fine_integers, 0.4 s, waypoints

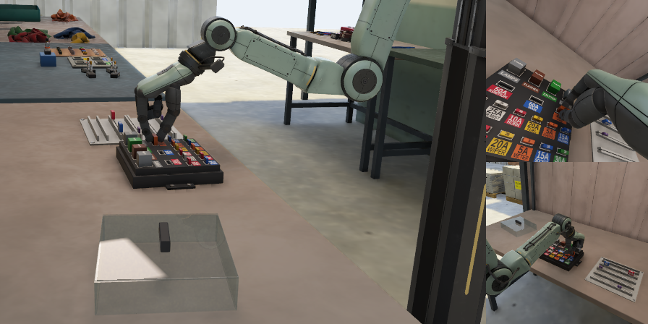R 631 122 911, 6 1 -100, 98 19 6, 0, tips 20 44 148, 23 67 150, 8 54 76, -14 52 67. Base. Camera 464 1461 1269, -2 -96 -29, -100 1 6
63150,12159,91094,19715,24001,710,0,1956,4436,14789,2287,6710,15026,842,5411,7554,-1352,5188,6732,0,0,0

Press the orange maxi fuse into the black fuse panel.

63264,12125,91783,19722,24036,604,18,1943,4149,14742,2234,7123,15031,836,5383,7618,-1351,5197,6735,1,0,2
